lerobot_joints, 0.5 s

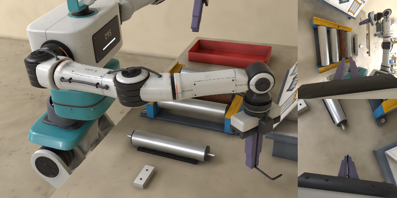R joints 91 16 -87 34 -92 93 59, 645 -234 68, 0 0 -100, 65 76 0, 4. L joints 84 75 -55 103 134 -92 40, 385 245 266, 0 -70 -71, 0 -71 70, 16. Torso joints 280. Base. Camera 677 -1054 755, -31 80 -51, 95 32 -8
{"right_j1.pos": 91.2, "right_j2.pos": 15.9, "right_j3.pos": -86.7, "right_j4.pos": 33.6, "right_j5.pos": -92.2, "right_j6.pos": 93.0, "right_j7.pos": 58.6, "right_grip.pos": 3, "left_j1.pos": 83.7, "left_j2.pos": 75.3, "left_j3.pos": -55.2, "left_j4.pos": 103.4, "left_j5.pos": 133.6, "left_j6.pos": -92.0, "left_j7.pos": 39.8, "left_grip.pos": 13, "t1.pos": 280.1, "forward.pos": 0.0, "left.pos": 0.0, "turn_left.pos": 0.0}

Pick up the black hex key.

{"right_j1.pos": 95.1, "right_j2.pos": 15.5, "right_j3.pos": -85.7, "right_j4.pos": 32.0, "right_j5.pos": -91.0, "right_j6.pos": 96.6, "right_j7.pos": 50.8, "right_grip.pos": 0, "left_j1.pos": 83.7, "left_j2.pos": 75.3, "left_j3.pos": -55.2, "left_j4.pos": 103.5, "left_j5.pos": 133.5, "left_j6.pos": -92.0, "left_j7.pos": 39.8, "left_grip.pos": 13, "t1.pos": 280.1, "forward.pos": -0.1, "left.pos": 0.0, "turn_left.pos": 0.0}
